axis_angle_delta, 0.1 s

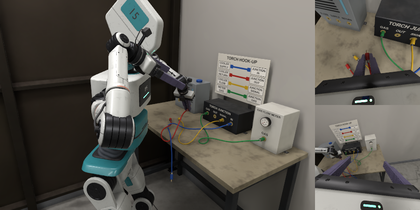R 292 -131 1285, 62 61 -50, 55 -79 -29, 128. L 316 498 935, 18 50 -85, 93 -36 -1, 16. Base. Camera 411 -998 1470, -19 93 -33, 98 21 1

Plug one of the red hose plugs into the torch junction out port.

right position: 0.0 0.0 0.0
left position: 4.5 -1.0 0.2; rotation: -0.06 0.00 -1.00 8.5; gripper: 0.0
base: 0.0 0.0 0.0
